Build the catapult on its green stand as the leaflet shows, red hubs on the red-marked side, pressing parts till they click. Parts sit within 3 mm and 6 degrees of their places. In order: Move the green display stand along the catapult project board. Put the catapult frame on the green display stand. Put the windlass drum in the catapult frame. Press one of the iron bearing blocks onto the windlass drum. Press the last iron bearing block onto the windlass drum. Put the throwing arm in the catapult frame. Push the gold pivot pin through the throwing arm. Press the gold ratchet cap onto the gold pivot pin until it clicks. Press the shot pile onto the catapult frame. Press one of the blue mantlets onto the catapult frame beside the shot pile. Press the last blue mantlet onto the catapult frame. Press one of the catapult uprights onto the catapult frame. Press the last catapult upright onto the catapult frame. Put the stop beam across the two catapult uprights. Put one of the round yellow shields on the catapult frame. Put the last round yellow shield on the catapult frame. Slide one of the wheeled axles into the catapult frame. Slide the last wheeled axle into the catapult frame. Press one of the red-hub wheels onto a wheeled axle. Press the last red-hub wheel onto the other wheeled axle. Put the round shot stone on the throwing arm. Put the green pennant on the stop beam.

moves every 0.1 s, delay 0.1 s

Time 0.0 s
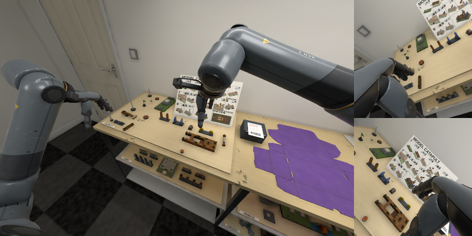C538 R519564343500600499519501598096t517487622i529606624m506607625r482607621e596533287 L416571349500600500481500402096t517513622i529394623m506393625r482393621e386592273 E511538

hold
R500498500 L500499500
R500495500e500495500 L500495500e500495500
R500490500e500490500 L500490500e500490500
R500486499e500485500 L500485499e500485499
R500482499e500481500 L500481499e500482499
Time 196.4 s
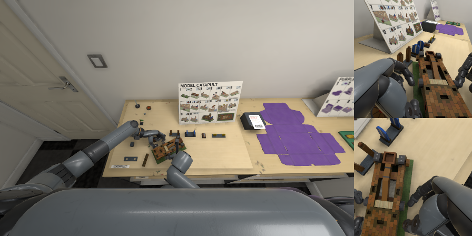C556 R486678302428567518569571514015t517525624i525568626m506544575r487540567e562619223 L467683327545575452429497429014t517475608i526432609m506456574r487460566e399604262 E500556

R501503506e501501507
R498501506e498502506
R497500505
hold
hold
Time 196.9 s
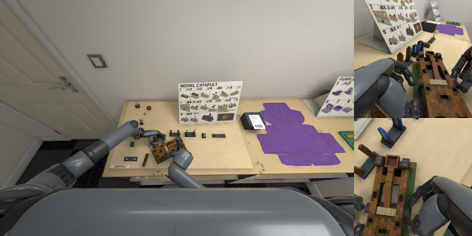C556 R486680305428567518569571515015t517525624i525568626m506544575r487540567e562620226 L467683327545575452429497429015t517475608i526432609m506456574r487460566e399604262 E500556

R500500500t500504500i499495500
Rt500506500i499492500
Ri499492499
Rt500505500i499492499
Rt501503499i500495498
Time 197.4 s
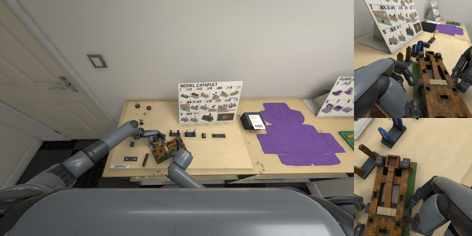C556 R486680305428567518569571515008t517528624i525562626m506544575r487540567e562620227 L467683327545575452429497429015t517475608i526432609m506456574r487460566e399604262 E500556

Rt501508498i499491497m500500498r500500498
Rt502513496i499487495m500500497r500500497
Rm500500497
Rt502513497m500500497r500500497
R501500498t502512497i499487496m500500497r500500497
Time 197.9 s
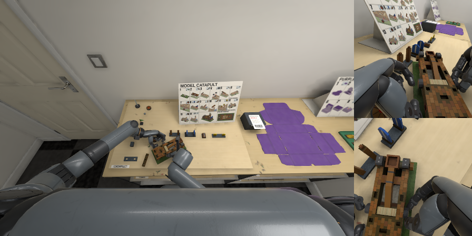C556 R486680305428567518569571515005t516530623i525560625m506544572r487540564e562620227 L467683327545575452429497429015t517475608i526432609m506456574r487460566e399604262 E500556

R502500497m500500497r500500497
Rt502509498i499490497m500500497r500500497
Rt500501500i500498499m500500497r500500497
Ri500497499m500500497
Rt500496502i501506502m500500508r500500507
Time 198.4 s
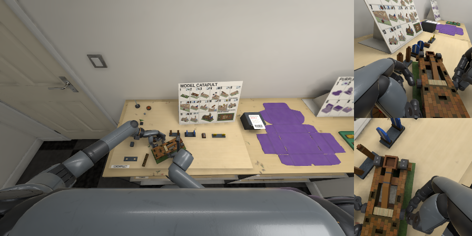C556 R487680304428567518569571514000t517539622i524551623m506544567r487541559e562619226 L467683327545575452429497429015t517475608i526432609m506456574r487460566e399604262 E500556

Rt500499502
Rt500501502
Rt500504501
R501500499t500495500i501504501 L503500502
R503500495t500489499i501508500 L511499508
